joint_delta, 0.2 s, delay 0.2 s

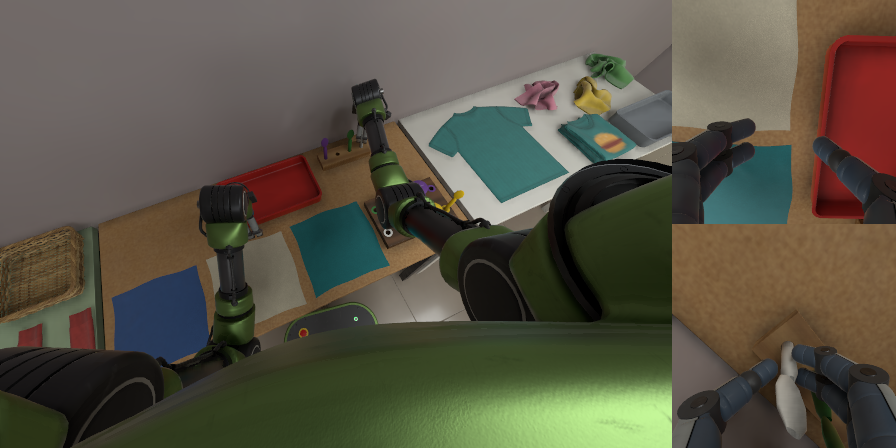R joints 3 36 66 -16 -65 -156, 738 -286 82, 0 0 -100, -90 43 0, 12, tips 0 -14 145, 12 15 146, -12 16 146. L joints -17 -3 134 -14 -93 -164, 444 140 152, 0 0 -100, 100 9 0, 50, tips 0 34 146, 12 -33 146, -12 -33 146. Torso joints 612. Base. Camera 93 -15 795, 40 -10 -91, -25 -97 0

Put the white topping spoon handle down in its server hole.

R500500500500500500488t500505500i500493500m500493500 L500500500500500500501i500500500m500500500 B500500500
